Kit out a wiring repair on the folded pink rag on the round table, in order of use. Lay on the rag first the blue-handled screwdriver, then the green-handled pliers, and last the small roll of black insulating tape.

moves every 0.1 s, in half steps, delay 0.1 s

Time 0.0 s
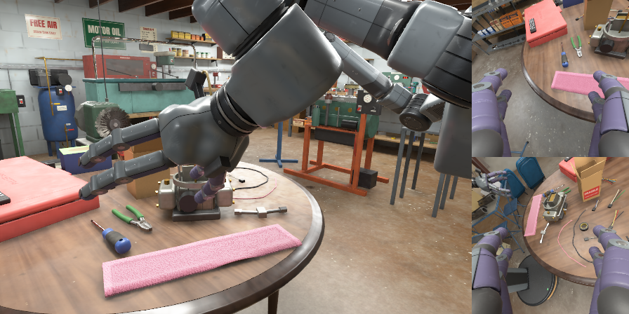C515 R543523511449560438452540578151t522413676i522587676m478587676r478413676e668533521 L473541355435561546572529562151t522588676i522412676m478412676r478588676e533461421

hold
R500496500 L500496500
R500486500e500488500 L500488500e500488500
R500474500e500474500 L500476500e497474499
R502464499e502462499 L502464499e497462499
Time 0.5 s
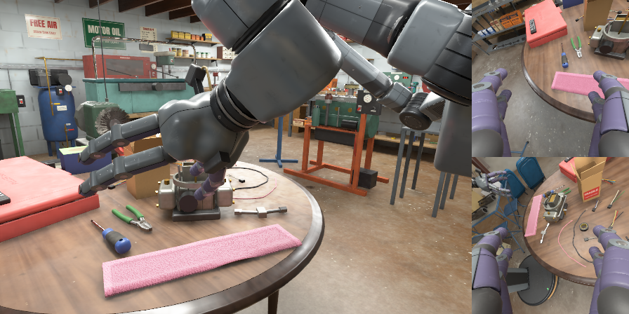C515 R543520511449559438452540578151t522413676i522587676m478587676r478413676e668530521 L472538355435561546572529562151t522588676i522412676m478412676r478588676e534458421

R501456497e500456500 L501456497e500456500
R500446500e496452501 L500446500e504454500
R500448500e496454501 L500448500e505456502
R500456500e498458501 L500456500e503458501
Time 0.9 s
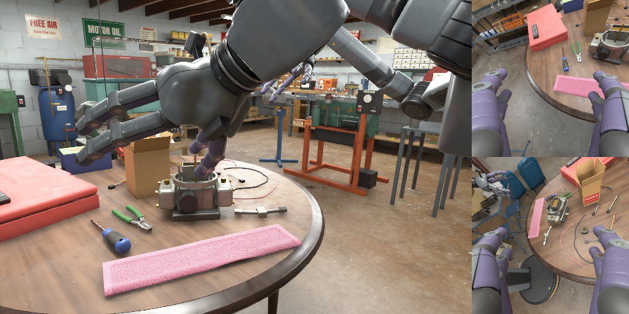C515 R543509511449560438452540578151t522413676i522587676m478587676r478413676e667520521 L473527355435561546572529562151t522588676i522412676m478412676r478588676e534448422

R500460500e500460500 L500460500e500460500
R500460500e500460500 L500458500e500460500
R500462500e502462499 L500462500e497460499
R500458500e500460500 L500458500e500458500
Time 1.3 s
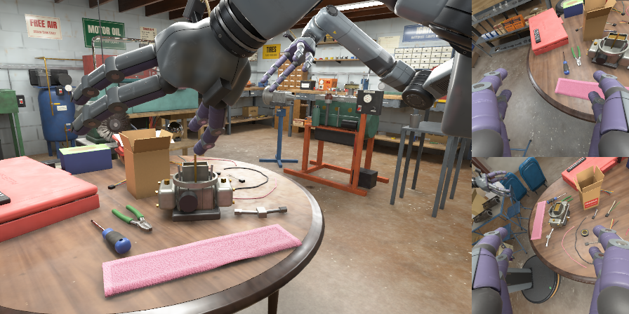C515 R543499511449560438452540578151t522413676i522587676m478587676r478413676e667512521 L473517355435561546572529562151t522588676i522412676m478412676r478588676e534440422

R500456500e500458500 L500458500e500458500
R500460500e502458499 L500460500e500460500
R500460500e502460499 L500460500e500460500
R500460500e500460500 L500460500e500460500
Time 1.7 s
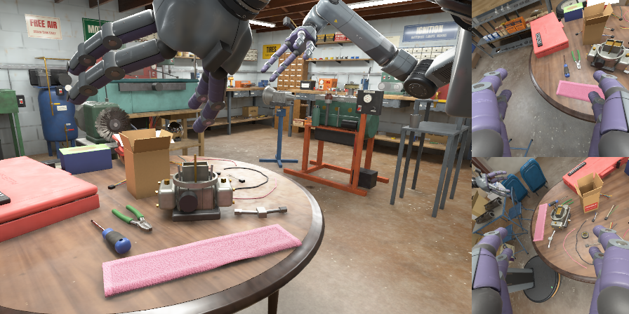C515 R543489511449560438452540578151t522413676i522587676m478587676r478413676e667502521 L472508355435561546572529562151t522588676i522412676m478412676r478588676e534430422

R500460500e500460500 L500460500e500460500
R502462499e502462499 L500460500e499460498
R502464499e502462499 L500464500e497460499
R500472500e504464499 L500472500e492464497
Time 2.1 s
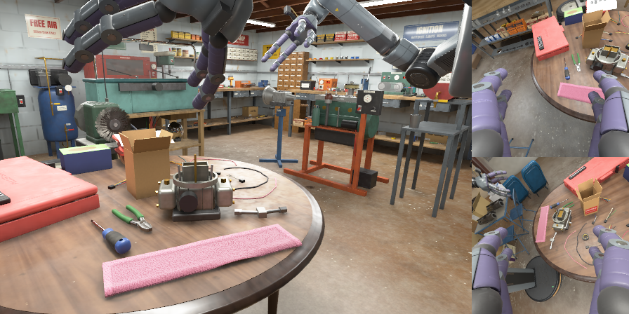C515 R543482511449560438452540578151t522413676i522587676m478587676r478413676e667494521 L472500355435561546572529562151t522588676i522412676m478412676r478588676e534422422

R500484500e504478499 L502484499e495478498
hold
L500500500
hold
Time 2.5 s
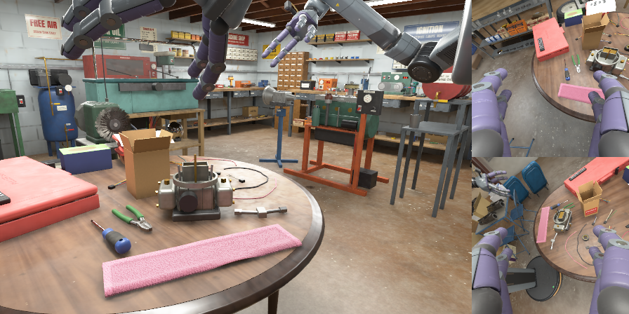C515 R543481511449560438452540578151t522413676i522587676m478587676r478413676e668491521 L472498355435561546572529562151t522588676i522412676m478412676r478588676e533419421

hold
hold
L484516504t500492500i500508500m500508500r500492500
L468534512499500498500t500488500i500512500m500512500r500488500
L454550520497498493500t500489500i500511500m500511500r500489500
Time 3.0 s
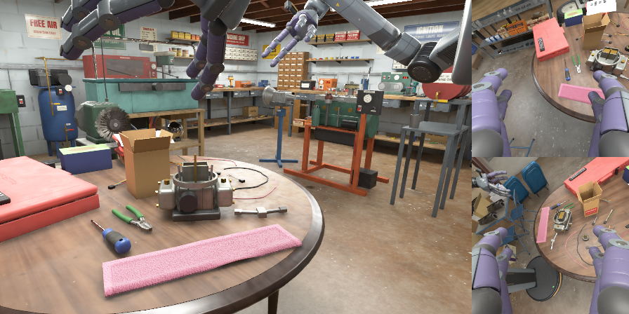C515 R543480511449560438452540578151t522413676i522587676m478587676r478413676e668491521 L470501356436561546572529562146t522582676i522418676m478418676r478582676e532421422

L445560525496498489500t500492500i500511500m500511500r500489500
L441568531494498483500t500495500i500511500m500511500r500489500
L444572532492496479500t500495500i500511500m500511500r500489500e503534520
L447574535489494478500t500494500i500511500m500511500r500489500e508534521
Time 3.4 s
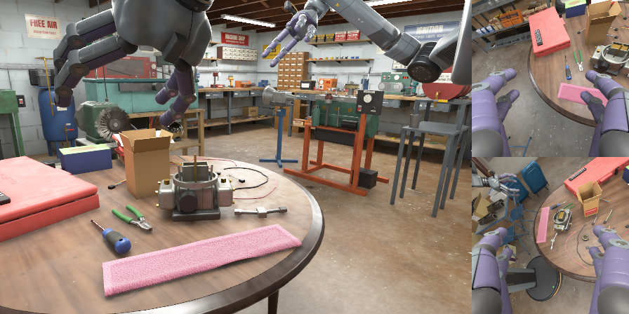C515 R543480511449560438452540578151t522413676i522587676m478587676r478413676e668491521 L458515362442569544575523562120t522571676i522432676m478432676r478568676e531428424

L451576538489494476500t500493500i500511500m500511500r500489500
L454576541489494476500t500492500i500511500m500511500r500489500
L457578544489494476500t500491500i500511500m500511500r500489500
L460578547489494478500t500491500i500512500m500512500r500488500
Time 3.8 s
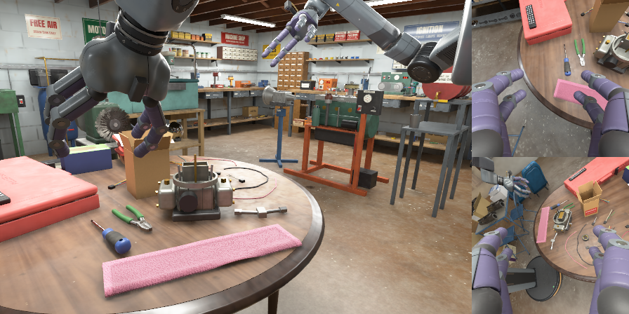C515 R543480511449560438452540578151t522413676i522587676m478587676r478413676e668491521 L448532370454581536575515564097t522562676i522446676m478446676r478554676e532438428

L463578549488494479500t500491500i500512500m500512500r500488500
L466576550487494477500t500491500i500512500m500512500r500489500e501546508
L468576555487494477500t500491500i500505500m500505500r500495500e497546503
L471574558488494479500t500489500i500504500m500504500r500496500
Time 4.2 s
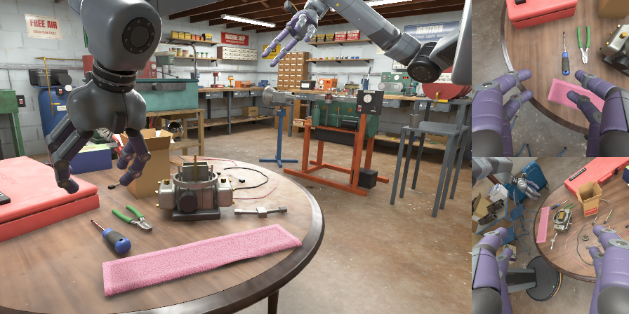C515 R543480511449560438452540578151t522413676i522587676m478587676r478413676e668491521 L439552382470592526574506567069t522549676i522460676m478460676r478540676e531449429

L474574561488494481500t500493500i500501500m500501500r500499500
L478572564492496484500t500495499i500512498m500512498r500488498
L483568567493496488500t500497500i500501500m500501500r500498500
L489560566495498493500t500493499i500508499m500508499r500492499
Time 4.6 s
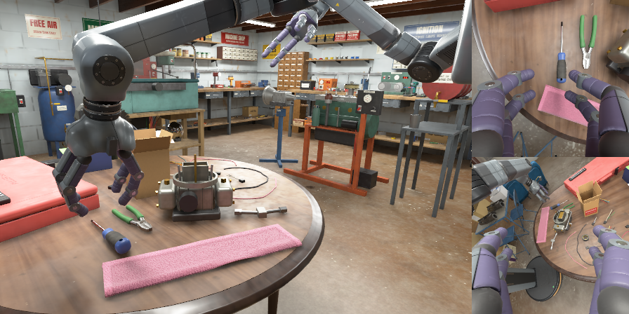C515 R543480511449560438452540578151t522413676i522587676m478587676r478413676e668491521 L434569396482597519572500569054t522541676i522467675m478467675r478533675e531461429

L493552560497500499500t500497500i500496500m500496500r500504500
L498546539i500496500m500496500r500504500e504522500
L502538521500500500500
L500520506
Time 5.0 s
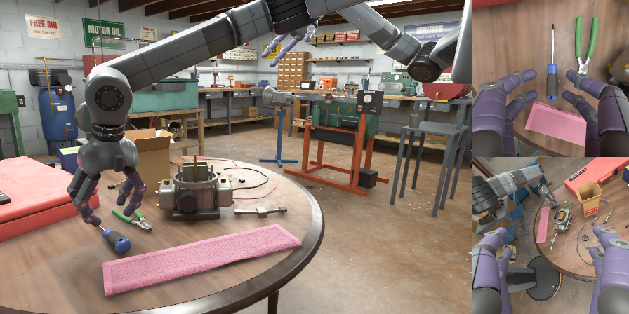C515 R543480511449560438452540578151t522413676i522587676m478587676r478413676e668491521 L433578405483597517572500569054t522537676i522464675m478464675r478536675e532467429

L500506500
hold
hold
R500500500
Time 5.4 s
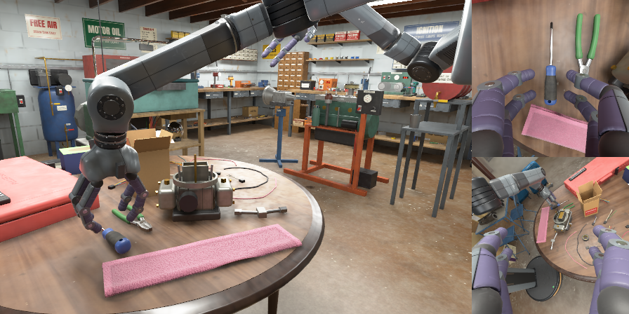C515 R543480511449560438452540578151t522413676i522587676m478587676r478413676e668491521 L433580405484597517572500569055t522537676i522463676m478463676r478537676e532468429

hold
Le505510502
Le517532506
Le526552505
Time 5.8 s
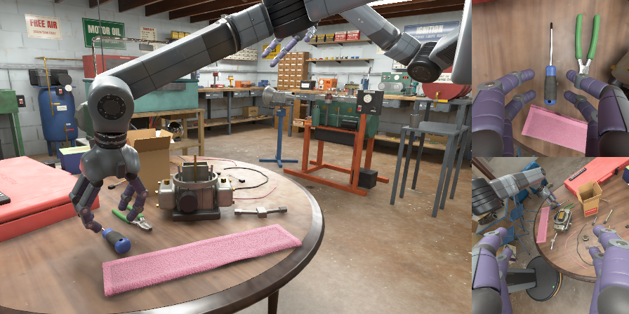C515 R543480511449560438452540578151t522413676i522587676m478587676r478413676e668491521 L433580405483597517572500569055t522537676i522463676m478463676r478537676e534471429

Le527558503
Le525556499
Le526558494
Le524558491
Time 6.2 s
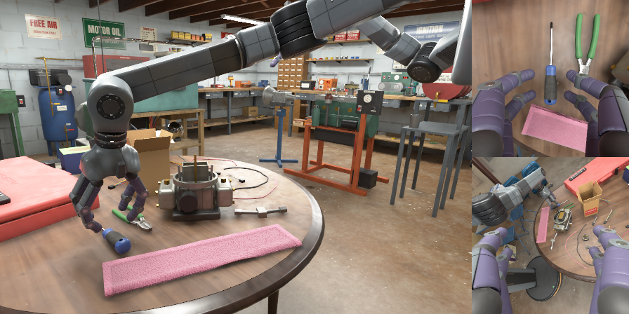C515 R543480511449560438452540578151t522413676i522587676m478587676r478413676e668491521 L434580405484597517572500569055t522537676i522463676m478463676r478537676e539483429

L499500498e523558487
Le521558483
Le520556479
Le519554478
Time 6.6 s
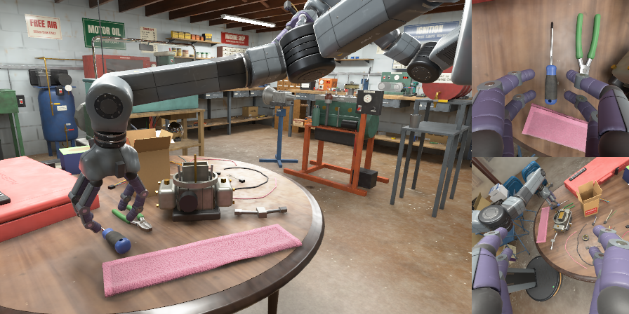C515 R543480511449560438452540578151t522413676i522587676m478587676r478413676e668491521 L433580405484597517572500569055t522537676i522463676m478463676r478537676e544496426

Le518554474
Le518554469
Le517552466
Le513550463
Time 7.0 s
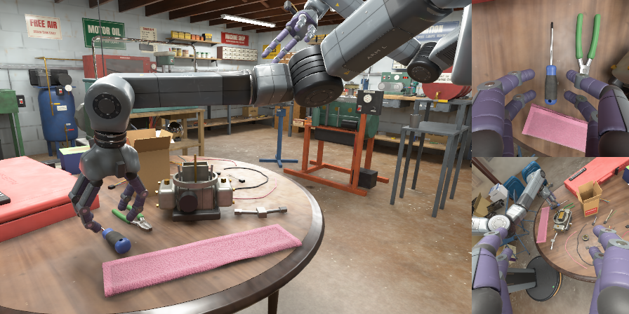C515 R543480511449560438452540578151t522413676i522587676m478587676r478413676e668491521 L433580405484597517572500569055t522537676i522463676m478463676r478537676e548508419

Le512548459
Le511548455
Le509546451
L500500500e508542450
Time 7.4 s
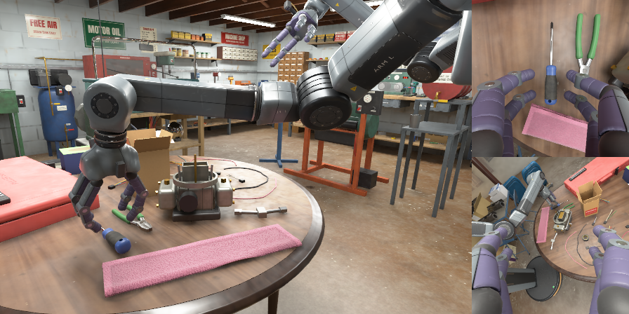C515 R543480511449560438452540578151t522413676i522587676m478587676r478413676e668491521 L433580405484597517572500569055t522537676i522463676m478463676r478537676e550519409

Le505540447
Le504538443
Le502534439
Le500530438
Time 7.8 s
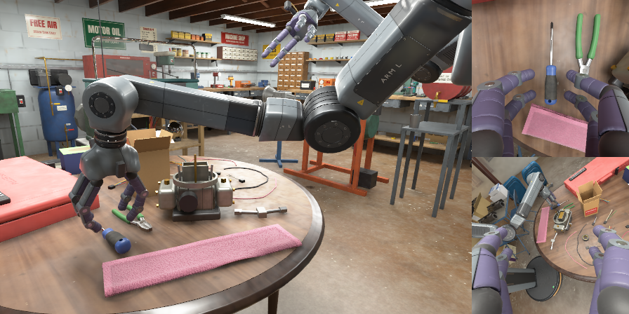C515 R543480511449560438452540578151t522413676i522587676m478587676r478413676e668491521 L433580405484597517572500569055t522537676i522463676m478463676r478537676e551527397

Le498528434
Le496524433
Le495518438
hold
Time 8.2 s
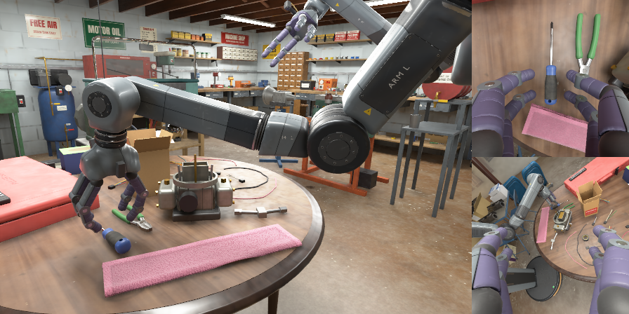C515 R543480511449560438452540578151t522413676i522587676m478587676r478413676e668491521 L434580405484597517572500569056t522537676i522463676m478463676r478537676e550532383

hold
hold
hold
L499502503
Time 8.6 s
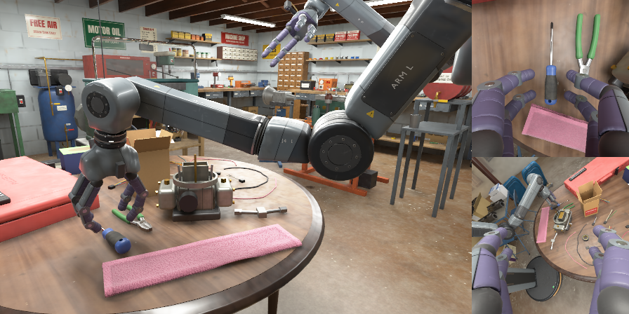C515 R543480511449560438452540578151t522413676i522587676m478587676r478413676e668491521 L434580405484597517572500569056t522537676i522463676m478463676r478537676e550532382

L499508503501498502500
L499510503
L497510503
L497508503
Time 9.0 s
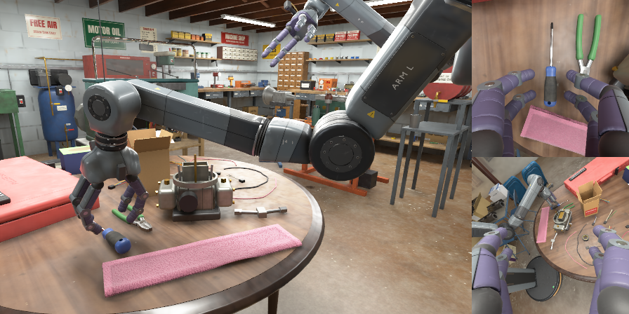C515 R543480511449560438452540578151t522413676i522587676m478587676r478413676e668491521 L433582406483597517572500570056t522537676i522463676m478463676r478537676e550532382

L499510503
L499512503500498500500
L501512502
L500510500
